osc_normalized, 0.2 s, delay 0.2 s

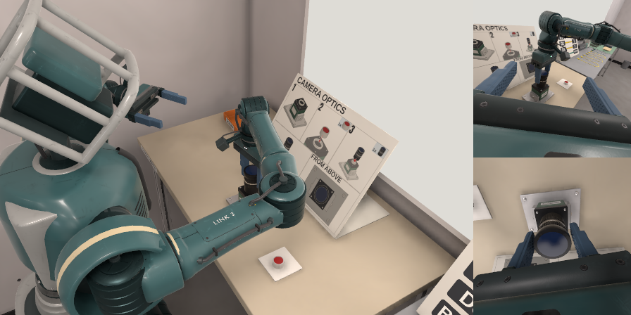R 465 76 122, 0 0 -100, -13 99 0, 57. L 316 250 280, 59 -80 -7, -81 -59 -4, 110. Base. Camera 17 -680 854, 37 70 -60, 88 -48 -2

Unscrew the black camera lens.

[0.000, 0.000, 0.000, -0.002, 0.000, -0.648, -0.03, 0.000, 0.000, 0.000, 0.000, 0.000, 0.000, -1.00, 0.000, 0.000, 0.000]
